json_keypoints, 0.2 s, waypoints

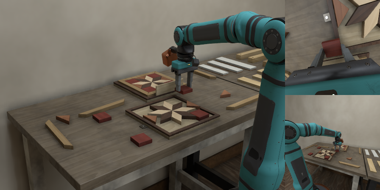R 540 -81 65, 0 0 -100, -6 100 0, 53. Base. Camera -562 841 615, 78 -50 -38, -54 -84 0
{"arm": {"points": [540.3, -80.0, 185.5, 542.8, -117.1, 65.6, 538.2, -44.0, 65.3]}, "base": [0.0, 0.0, 0.000]}

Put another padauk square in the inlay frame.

{"arm": {"points": [517.6, -27.9, 181.5, 520.2, -59.0, 61.4, 515.2, 4.1, 61.7]}, "base": [0.2, -0.2, 0.000]}
